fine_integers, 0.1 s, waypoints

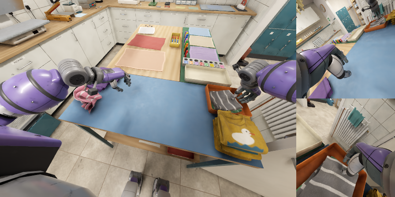R 561 -410 49, -2 7 -100, 24 -97 -7, 22, tips 15 28 124, 21 65 125, 4 66 125, -13 66 121. L 436 207 133, 21 -15 -97, -79 55 -26, 30, tips 15 -24 124, 21 -69 126, 4 -69 125, -13 -70 122. Base. Camera 121 16 501, 58 13 -80, 21 -98 0
56080,-40964,4862,-30488,-3780,109,2233,1525,2826,12412,2077,6530,12511,383,6589,12531,-1279,6562,12136,43638,20651,13344,-13918,26596,-3532,2994,1497,-2413,12438,2117,-6899,12569,387,-6914,12545,-1252,-6957,12155,0,0,0

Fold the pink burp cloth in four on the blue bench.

56049,-39960,7744,-30429,-3763,119,2269,1521,2810,12413,2064,6512,12500,390,6554,12524,-1283,6569,12133,43719,20616,13352,-13944,26589,-3472,2986,1512,-2408,12436,2113,-6873,12568,390,-6844,12544,-1250,-6925,12152,-30,-36,1
